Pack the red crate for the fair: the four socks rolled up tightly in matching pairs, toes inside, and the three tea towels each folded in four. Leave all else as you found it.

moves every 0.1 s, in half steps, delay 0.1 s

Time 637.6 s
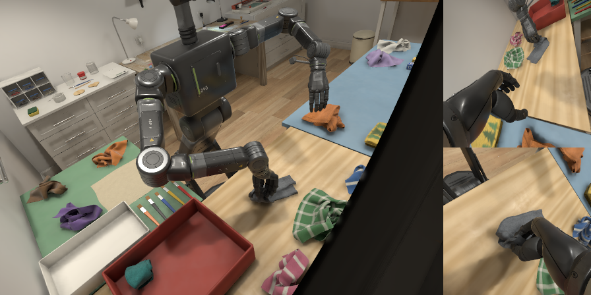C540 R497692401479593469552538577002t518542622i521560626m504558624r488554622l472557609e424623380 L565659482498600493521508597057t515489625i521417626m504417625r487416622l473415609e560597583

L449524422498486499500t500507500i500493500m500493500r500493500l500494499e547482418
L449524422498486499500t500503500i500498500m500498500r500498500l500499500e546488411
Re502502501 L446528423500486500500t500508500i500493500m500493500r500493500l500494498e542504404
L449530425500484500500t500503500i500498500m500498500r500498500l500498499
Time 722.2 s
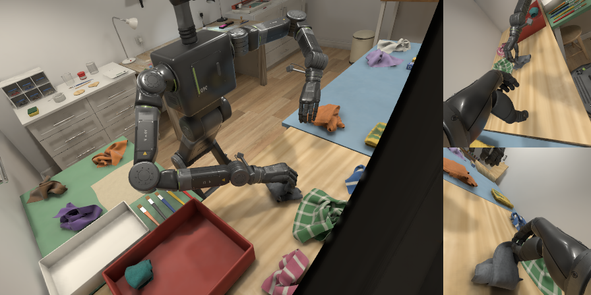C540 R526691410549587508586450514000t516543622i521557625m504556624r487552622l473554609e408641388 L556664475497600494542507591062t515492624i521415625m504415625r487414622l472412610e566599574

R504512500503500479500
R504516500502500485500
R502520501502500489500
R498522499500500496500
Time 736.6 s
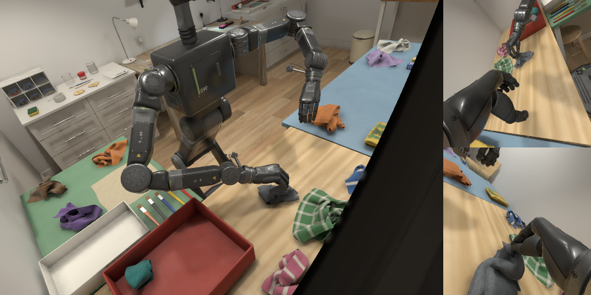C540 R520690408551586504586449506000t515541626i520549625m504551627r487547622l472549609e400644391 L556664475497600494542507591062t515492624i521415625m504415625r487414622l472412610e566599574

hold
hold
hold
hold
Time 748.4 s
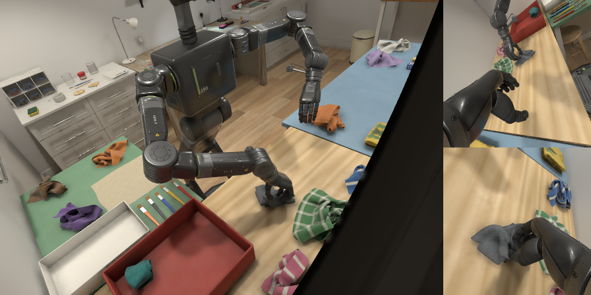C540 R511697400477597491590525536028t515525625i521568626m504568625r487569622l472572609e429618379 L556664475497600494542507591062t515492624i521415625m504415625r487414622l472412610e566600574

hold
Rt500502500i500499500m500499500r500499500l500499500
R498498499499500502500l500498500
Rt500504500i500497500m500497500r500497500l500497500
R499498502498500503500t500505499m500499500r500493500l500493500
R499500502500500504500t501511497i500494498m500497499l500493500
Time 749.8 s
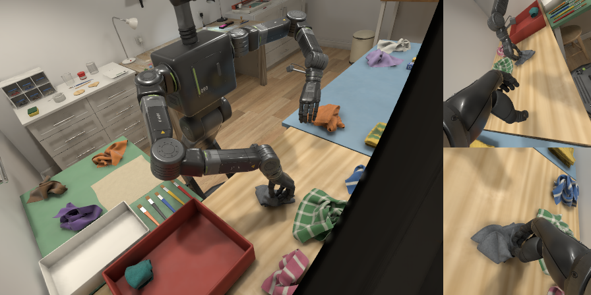C540 R512697400469594487587534535009t515536624i521560625m504561625r487556622l473558609e435617380 L556664475497600494542507591062t515492624i521415625m504415625r487414622l472412610e566600574

R497498501500500500500t500504500m500495500r500494500l500494500
R497496501t500505500i500495500m500495500r501494500l500494500
R496488500500500496500t500504500i500495500m500495500
R494476499503500490500t500504500i500495500m500495500
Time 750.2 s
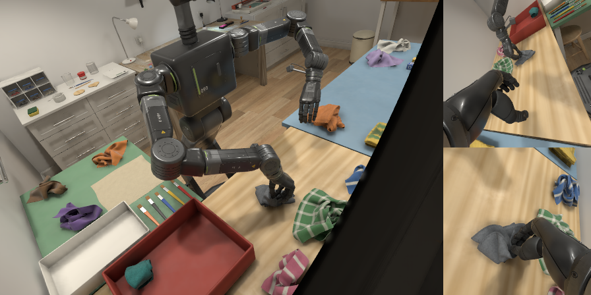C540 R512696400468594487587534535000t515540624i521554625m504555625r487549622l472551610e435617380 L556664475497600494542507591062t515492624i521415625m504415625r487414622l472412610e566600574

R491466499507498485500t500505500i500494499m500494500
R487458499509498482500t500505500i500494499m500495500l500499500e454484487
R482456499509498477500i500496499m500498500
R480458498509496477500t501509497i499494498m500498499
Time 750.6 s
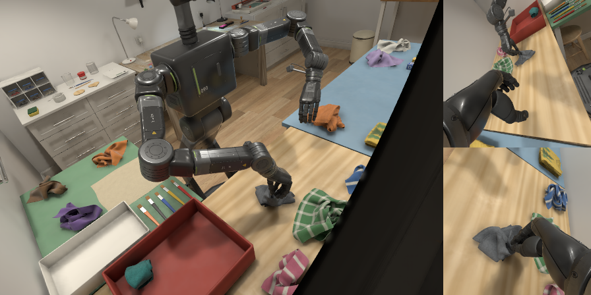C540 R511689400480598491590522538000t515542626i522551626m504549626r488547622l472549610e428615378 L556664475497600494542507591062t515492624i521415625m504415625r487414622l472412610e566600574

R471462499509492482500t502517494i498490496m501494497
R463464496508488486500t500501499i499500500m500501500r500503500l500504500
R457470493508484486500t501500499m500501499
R453476488508484486500
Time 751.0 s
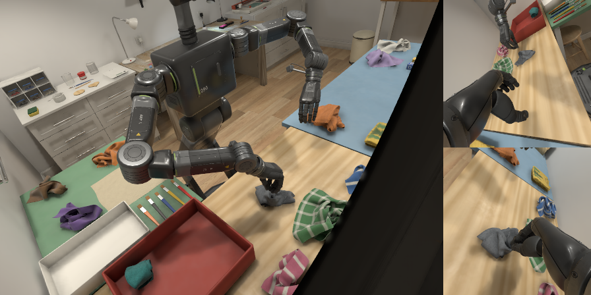C540 R505681400493600496589508545000t514542625i521552626m504549626r488549622l472550609e415613376 L556664475497600494542507591062t515492624i521415625m504415625r487414622l472412610e566599574

R454486487506484490500t501502499i500498499
R457496486503482495500t501504499i500497499
R460508485503480499500t501505499
R461516483503480499500t501505499i500497499m500499500
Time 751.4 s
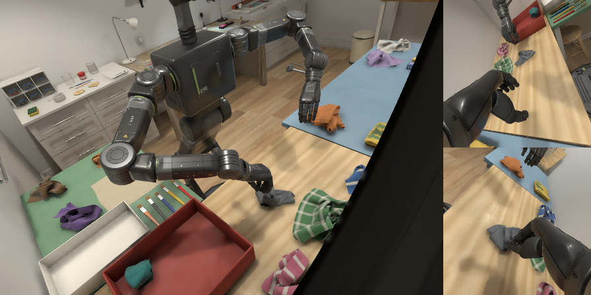C540 R496679397500600499583500556000t515542625i521552626m504550625r488550622l472553610e403613377 L556664475497600494542507591062t515492624i521415625m504415625r487414622l472412610e566599574

R465522484500482500500
R469524486500484500500t501504499
R475524487500488500500t501503499
R483520490500492500500i499497499
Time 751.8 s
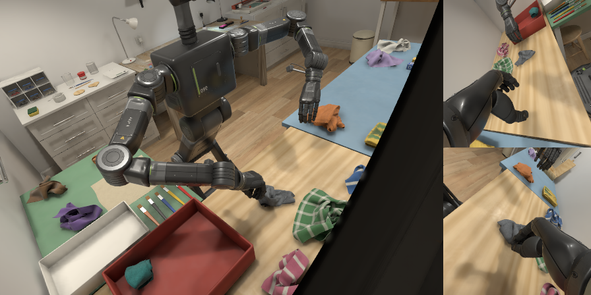C540 R489684394500600500575499566000t515542625i522552626m504550625r488550622l472553610e399615378 L556664475497600494542507591062t515492624i521415625m504415625r487414622l472412610e566599574

R491510495
R497502498500498500500
hold
hold
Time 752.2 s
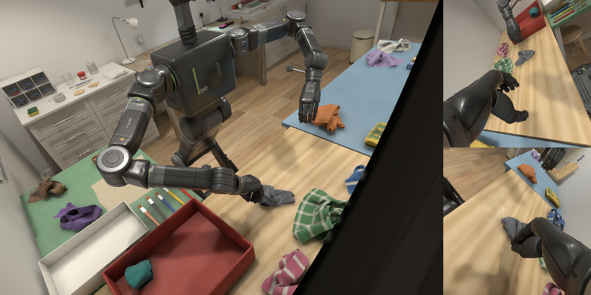C540 R487687393500600500573500568000t514542625i521552626m504550625r488550622l472553610e398616378 L556664475497600494542507591062t515492624i521415625m504415625r487414622l472412610e566599574

hold
Ri500498499
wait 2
Ri500497499
R503496502500502500500m501500500r500501500e504492498
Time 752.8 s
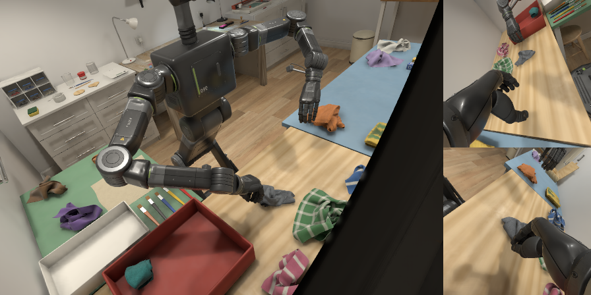C540 R487687393500600500573500568000t515542625i521552626m504550625r488550622l472553610e398616378 L556664475497600494542507591062t515492624i521415625m504415625r487414622l472412610e566599574

R513490506499508502500t500499499i500501500m500503500r499504500l500503500
R524482510499514502500t500498500
R537476515499520502500t500491500i500508500m500508500r500508499l500508500
R547472519499526502500t501497500i499502499m500504500r500503500l500503500
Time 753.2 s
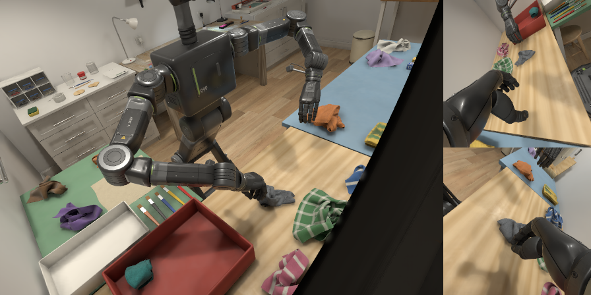C540 R491684394499600500578501563000t514541624i521553626m504552625r487554622l472555610e400615378 L556664475497600494542507591062t515492624i521415625m504415625r487414622l472412610e566599574

R556474524498532503500t501493500i500507500m500508500r500507500l500506500
R560480524496532502500t500498500i500502500m500502500r500502500l500502500
R561488527499530502500t500493500i500507500m500507500r500507500l500507500
R561494527499528502500t500497500i500502500m500502500r500502500l500503500e558496497
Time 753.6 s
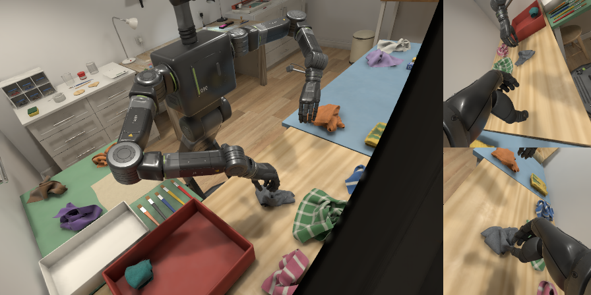C540 R503680399497600498590503544010t515535624i521559626m504559625r487560621l472561610e408613376 L556664475497600494542507591062t515492624i521415625m504415625r487414622l472412610e566599574

R559500526499526502500t500493500i500507500m500507500r500507500l501508500e563498500
R562502525499524502500t500498500i500502500m500502500r500502500l500503500e567504505
R561504527499524502500t500493500i500507500m500507500r500507500l500507500e565510509
R560508529499524502500t500498500i500502500m500502500r500502500l500502500e563514512
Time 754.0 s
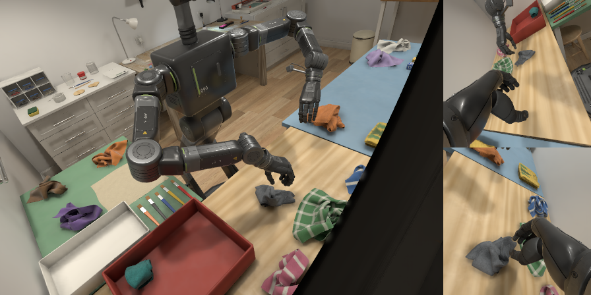C540 R517680405495600499596506527021t515529624i521565625m504565625r487565621l472568610e421613376 L556664475497600494542507591062t515492624i521415625m504415625r487414622l472412610e566599574

R555512526499522502500t500493500i500507500m500507500r500507500l500507500e561516516
R548512522500518500500t500498500i500502500m500502500r500502500l500502500e549514515
R536512517500514500500t500493500i500507500m500507500r500507500l500507500
R523508512498510499500t500489500i500510500m500510500r500510500l500510499
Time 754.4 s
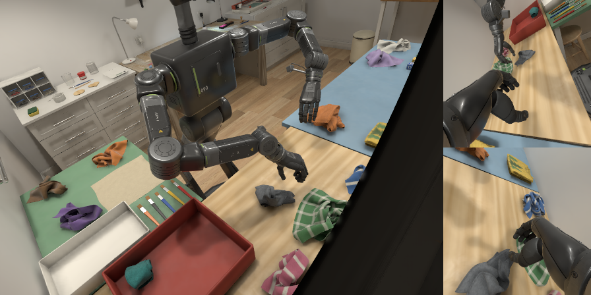C540 R528683410493600500599507512031t515524624i521570625m504570625r487571622l472573610e434616380 L556664475497600494542507591062t515492624i521415625m504415625r487414622l472412610e566599574

R509502505
hold
R497498501500500500500
hold
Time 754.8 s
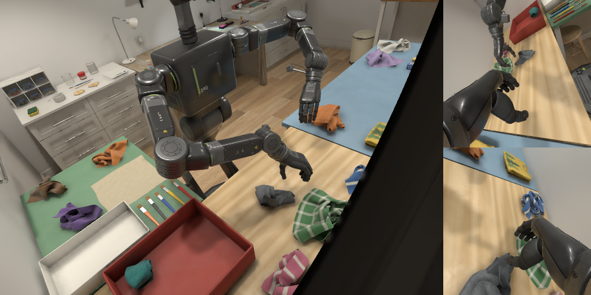C540 R530684411493600499599507509051t515514624i521580626m504580625r487581622l472583609e438617381 L556664475497600494542507591062t515492624i521415625m504415625r487414622l472412610e566599574

hold
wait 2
R496496500
hold
hold
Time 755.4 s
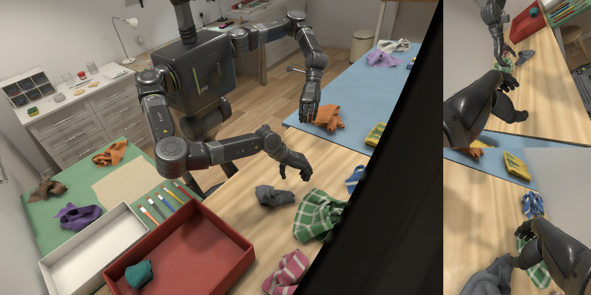C540 R530684411493600499599507509052t515513624i521580626m504580625r487581622l472583609e438617381 L556664475497600494542507591062t515492624i521415625m504415625r487414622l472412610e566599574

hold
R485498491
R470498480501498498500
R456500471502494497500
R448502466500494496500
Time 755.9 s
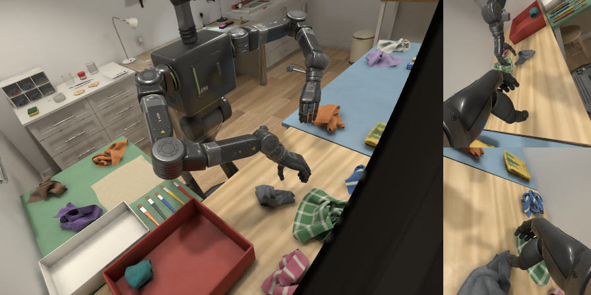C540 R528684409493600499599507509052t515513624i521580625m504580625r487581622l472583609e434617380 L556664475497600494542507591062t515492624i521415625m504415625r487414622l472412610e566599574

R443502466499494497500
R444506469499492497500
R447518472500494496500
R449530476501498494500
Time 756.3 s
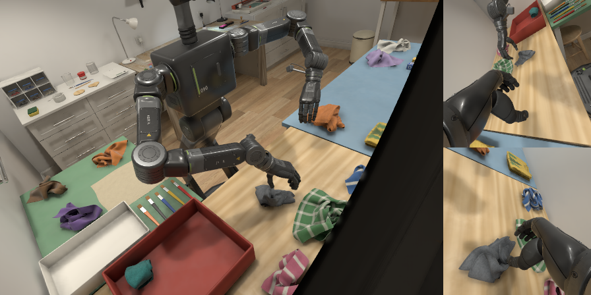C540 R517685402496600499599504515052t515513624i521580625m504580625r487581622l472583609e422616377 L556664475497600494542507591062t515492624i521415625m504415625r487414622l472412610e566599574

R463542485503500495500e464512502
R476548493502500497500
R490540497
R497532498
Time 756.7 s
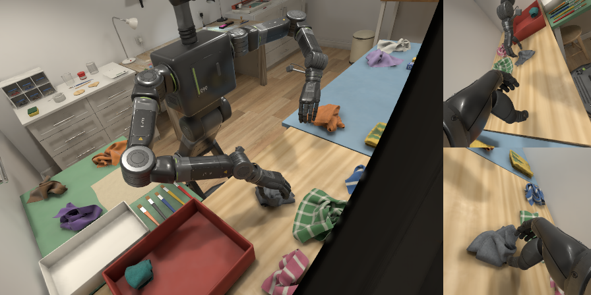C540 R509693399500600500599500516052t515513624i521580625m504580625r487581622l472583609e414619378 L556664475497600494542507591062t515492624i521415625m504415625r487414622l472412610e566599574

R500516500
hold
hold
Rt500503500i500497500m500497500r500497500l500497500
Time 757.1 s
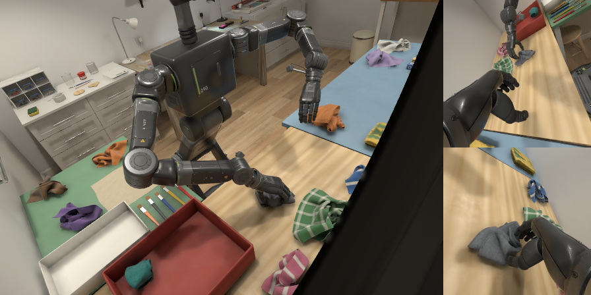C540 R509698399500600500599500516052t515513624i521580625m504580625r487581622l472583609e414621378 L556664475497600494542507591062t515492624i521415625m504415625r487414622l472412610e566599574

Rt500505500i500498500m500499500r500494500l500494500
Rt500503500i500498500m500498500r500498500l500497500
Rt500505500i500498500m500499500r500495500l500495500
Rt501509499i500494500m500497500r500496500l500496500
R497498501501500498500t500502500i500497500m500496500r500498500l500499500
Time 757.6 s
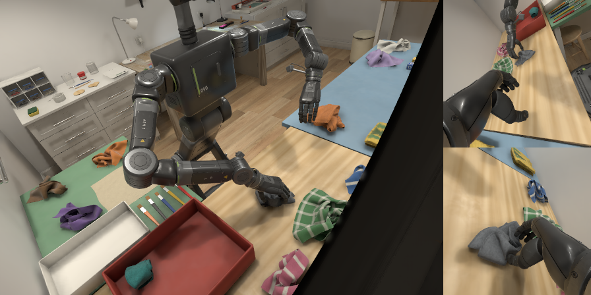C540 R509697399500600500599500516046t515517624i521578626m504578625r487577622l472578609e414621378 L556664475497600494542507591062t515492624i521415625m504415625r487414622l472412610e566599574

Rt500504500i500497500m500498500r500496500l500497500
R498500499499500497500t500508498i500495499m500496499r500495500l500496500
R498500499500500496500t501516497i500491498m500495499l500495500
Rt501514497m500495499r500497500l500496500
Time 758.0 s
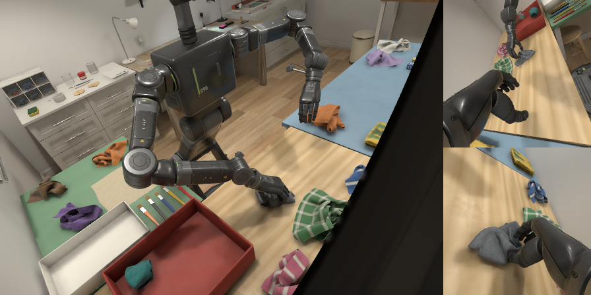C540 R509697398501600500599499516035t515523624i521573625m504575625r487571622l472574609e413621378 L556664475497600494542507591062t515492624i521415625m504415625r487414622l472412610e566599574

R497498501499500497500t501510498i500494499m500496500r500497500l501497500
R499500502499500497500t500506499i500495500m500496500r500496500l501496500
R497500501502500497500m500496500l500496500
Rt500504500i500496500m500496500r500496500l500496500
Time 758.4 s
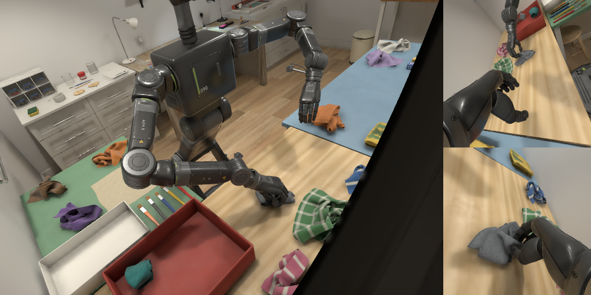C540 R509698399503600500599497515013t516538621i521564624m504569624r487567622l473569609e412622378 L556664475497600494542507591062t515492624i521415625m504415625r487414622l472412610e566599574

R498500499499500497500t500504499i500496499m500496499r500496500l500496500
R498500499499500497500t500504499i499496499m500496499r500496500l500496500
R497498501500500496500t500504499i499496500m500496500r500497500l500496500
Ri500497500r500498500
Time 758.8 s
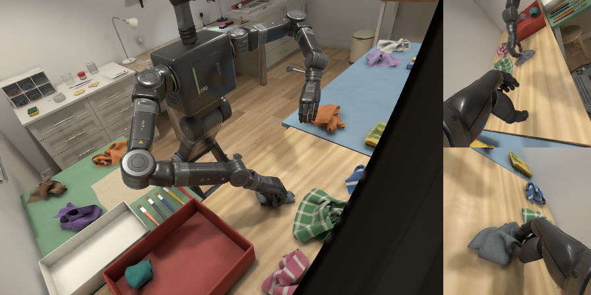C540 R509698398505600501599495515005t516542621i521559623m504564624r487562622l472564609e411622379 L556664475497600494542507591062t515492624i521415625m504415625r487414622l472412610e566599574

Ri500497499m500498500r500498500l500498500
R498500499501500498500t500505499i500496499m500497500r500497500l500498500
R498500499500500496500i500496499
Rl500498500
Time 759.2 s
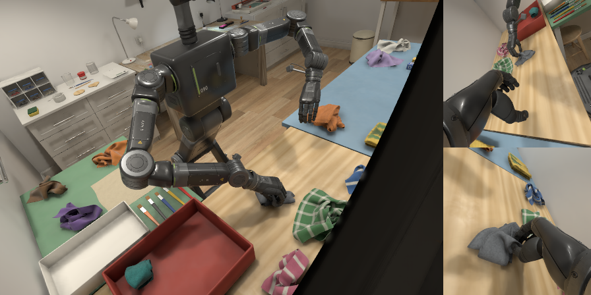C540 R509698399507600501599493516003t516542621i521558624m504561624r487559622l472561609e411623379 L556664475497600494542507591062t515492624i521415625m504415625r487414622l472412610e566599574

R497500501500500496500t501506498i500494499m500497499r500498500l500498500
hold
Rr500498500l500498500
R500498500501500498500t500507498i500493498m501497499
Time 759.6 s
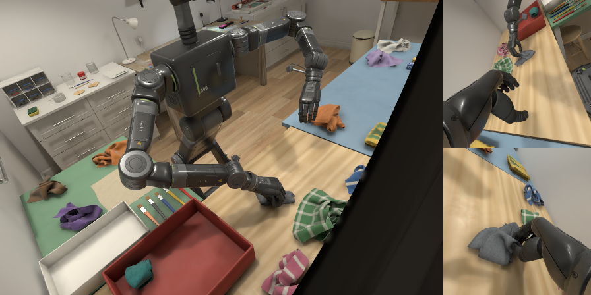C540 R509698399510600501598490515002t516542622i521558625m504560624r487557622l472558609e409623379 L556664475497600494542507591062t515492624i521415625m504415625r487414622l472412610e566599574

Rr500499500
R498498499t500508497r500499500
Rm500497499r500499500l500499500
Rm500496499r500499500
Rt500508497
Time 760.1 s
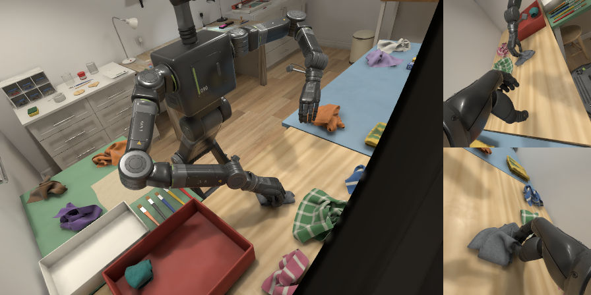C540 R509698399510599502598490515001t516542622i522558625m504559624r487555622l472557609e409623379 L556664475497600494542507591062t515492624i521415625m504415625r487414622l472412610e566599574

hold
Ri499493498r500499500
R497490501499500502500t500509497
R496478500l500499500
R493466500500500504500i499492497
R490460501500500507500
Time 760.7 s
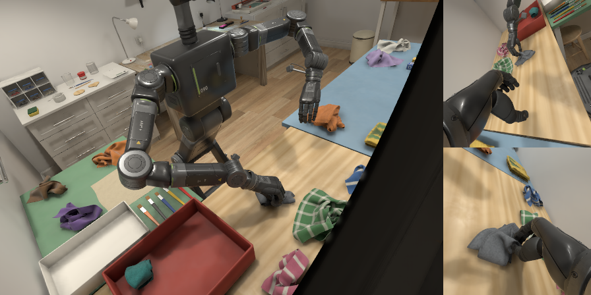C540 R509696399510600501598490515001t516542622i521558625m504558625r487554622l472556609e409622379 L556664475497600494542507591062t515492624i521415625m504415625r487414622l472412610e566599574

R485458498499498509500m500496499
R479462497498496508500
R470466496499492506500
R462470493500488504500t501510496r500499500
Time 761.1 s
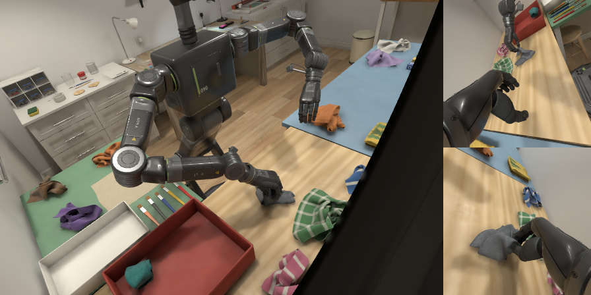C540 R506688398504600501599496517001t516542622i520558625m504558625r487554622l472555609e407617377 L556664475497600494542507591062t515492624i521415625m504415625r487414622l472412610e566599574

R455476489500484504500
R453482488500484504500
R453490488500484504500e471478501
R456498488499482506500
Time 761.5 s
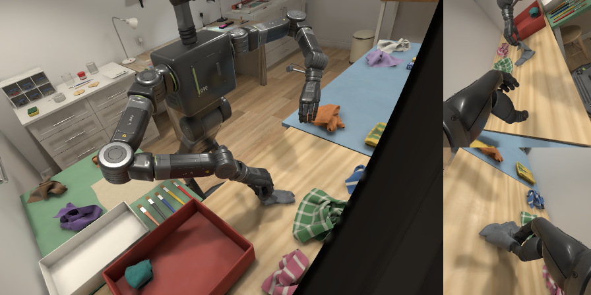C540 R497683396501600500596499527001t516542622i520558625m504558625r487553622l472555609e400612377 L556664475497600494542507591062t515492624i521415625m504415625r487414622l472412610e566599574

R459508487499482506500
R459518487499482506500
R463524487499482506500
R468526488497484505500
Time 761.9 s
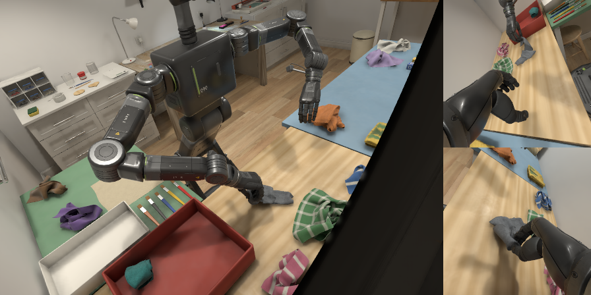C540 R488685394497600499592503539001t516542622i520558625m504558625r487553622l472555609e395610378 L556664475497600494542507591062t515492624i521415625m504415625r487414622l472412610e566599574

R473524491497488505500
R481520493498492503500
R490510497499494502500
hold
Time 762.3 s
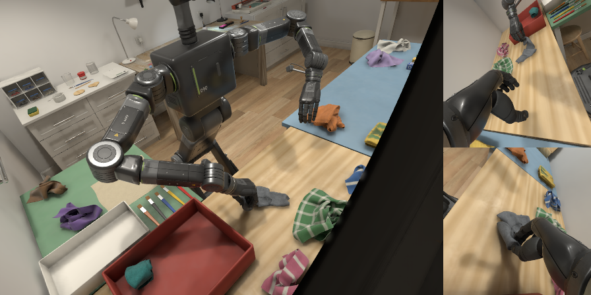C540 R482690391494600497588507548001t516542622i520558625m504558625r487553622l472555609e393611378 L556664475497600494542507591062t515492624i521415625m504415625r487414622l472412610e566599574

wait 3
R500500500
hold
R500500500
hold
hold
R491502499500504500500
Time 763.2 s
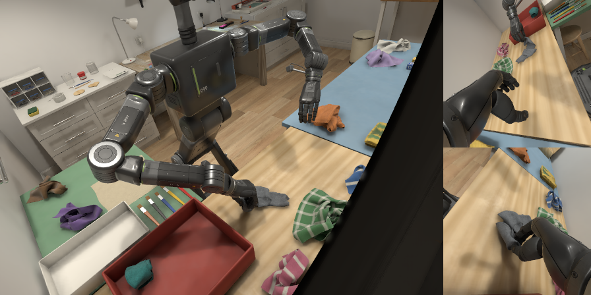C540 R482690391494600496587507549001t516542622i520558625m504558625r487553622l472555609e394611378 L556664475497600494542507591062t515492624i521415625m504415625r487414622l472412610e566599574

R482506499499508502500
R472510500499512502500
R465512500499516502500
R461516502500518504500
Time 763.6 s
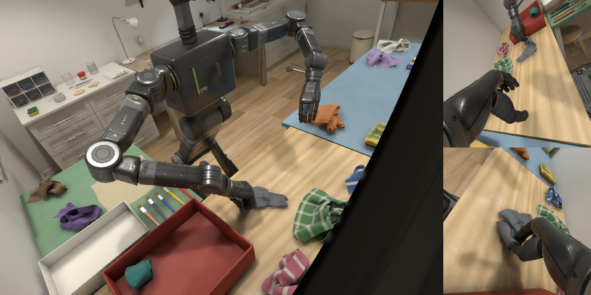C540 R479692391493600496589508544001t516542622i520558625m504558625r487553622l472555609e391611379 L556664475497600494542507591062t515492624i521415625m504415625r487414622l472412610e566599574

R461518507499520506500
R464518509499520506500
R468516511498520503500
R473512510498516503500
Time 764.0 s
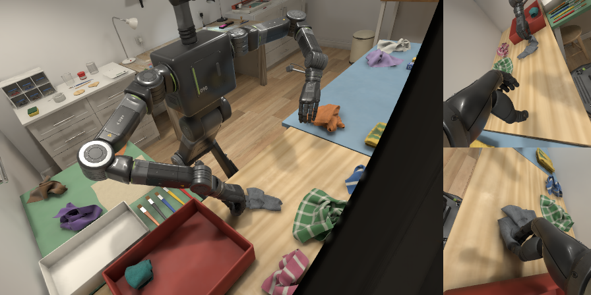C540 R471696392488599497594512531001t516542622i520558625m504558625r487553622l472555609e385611381 L556664475497600494542507591062t515492624i521415625m504415625r487414622l472412610e566599574

R481510508499510502500
R491504504t500505498i500495498m500499499r500503500l500502501
R499498502500502500500t499497501i500499500m500501500r500506500l500505501
R503494499t499487502i501508500m500508500r500511500l500512500
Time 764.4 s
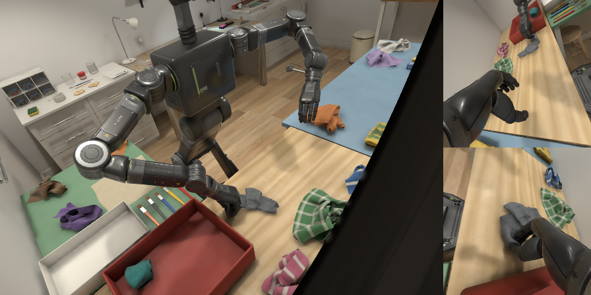C540 R466698394487599497596513523001t516542623i520558625m504558625r487553622l472556609e381611382 L556664475497600494542507591062t515492624i521415625m504415625r487414622l472412610e566599574

R503494499t499491502i501503500m500503500r500506500l500506500
R503494499t499487501i500509500m500507500r500509500l501507500
R502494501t500496500i500502500m500501500r500503500l501502500
R502494501t500493500i500507500m500507500r500508500l501507500
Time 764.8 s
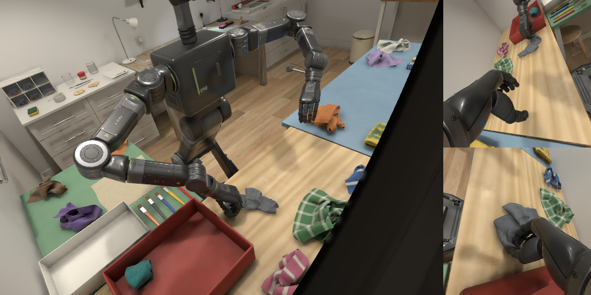C540 R467697394487599497597513522017t515531624i521563625m504563625r487562622l472565610e381611382 L556664475497600494542507591062t515492624i521415625m504415625r487414622l472412610e566599574

Rt500499500i500501500m500502500r500502500l500503500
R503496499t500494500i500507500m500507500r500507500l500507500
R503494499t500498500i500502500m500502500r500502500l500502500
R502494501t500493500i500507500m500507500r500507500l500507500
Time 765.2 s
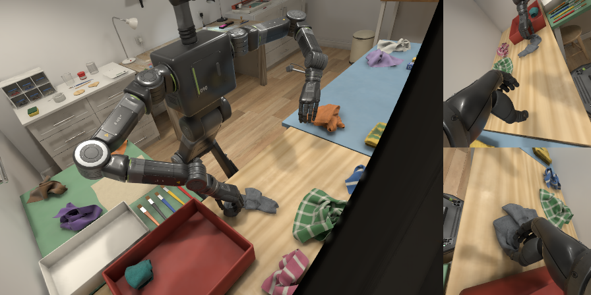C540 R467696394487599497597514522027t515526624i521568625m504568625r487569622l473570610e381611382 L556664475497600494542507591062t515492624i521415625m504415625r487414622l472412610e566599574

R502492501t500491500i500508500m500508500r500508500l500508500
R504478500501504498500
R510460499502508497500e494480499
R516442500500512496500
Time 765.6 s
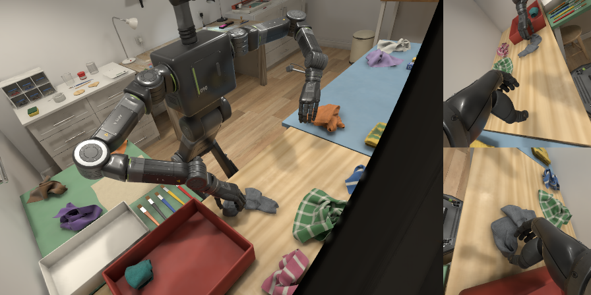C540 R468694394487599497597513521045t515517624i521577625m504577625r487578622l473579610e381610382 L556664475497600494542507591062t515492624i521415625m504415625r487414622l472412610e566599574

R525432501500516493500
R533446503501520491500
R542470504502520492500
R552488506501520494500
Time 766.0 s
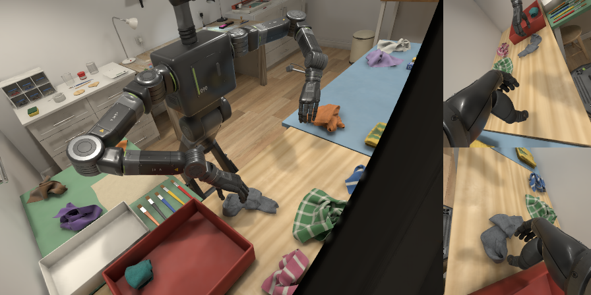C540 R473682394492600499599508510048t515515624i521578625m504578625r487579622l473580610e380606382 L556664475497600494542507591062t515492624i521415625m504415625r487414622l472412610e566599574

R559498507500522496500
R567502510499522497500
R573504511498522496500
R582506515499522495500
